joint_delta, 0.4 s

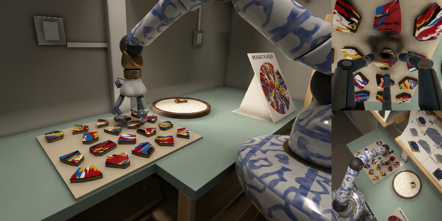R joints -23 44 -9 80 7 56 129, 582 167 38, 0 0 -100, -44 -90 0, 62, tips 0 -39 146, 34 20 147, -34 20 146. Torso joints 523. Base. Camera 28 541 294, 68 -66 -32, -69 -72 1

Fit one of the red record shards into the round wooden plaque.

R500511501502502487498501t500500500i500500499m500500500
